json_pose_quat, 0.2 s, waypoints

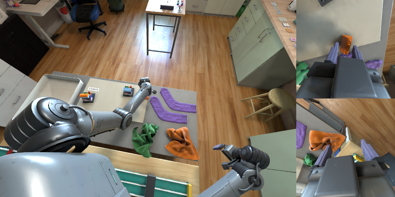R 530 -210 234, 0 0 -100, 0 -100 0, 94. L 460 447 47, 0 0 -100, 97 25 0, 45. Base. Head 53 64. Camera 197 50 950, 26 35 -90, 80 -60 0
{"right": {"position": [0.530, -0.210, 0.234], "rotation": [0.000, -1.000, 0.000, 0.000], "gripper": 0.094}, "left": {"position": [0.460, 0.447, 0.047], "rotation": [0.000, -0.612, -0.791, 0.001], "gripper": 0.045}, "base": [0.000, 0.000, 0.000], "head": [0.933, 1.114]}

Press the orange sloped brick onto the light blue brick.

{"left": {"position": [0.459, 0.447, 0.034]}}
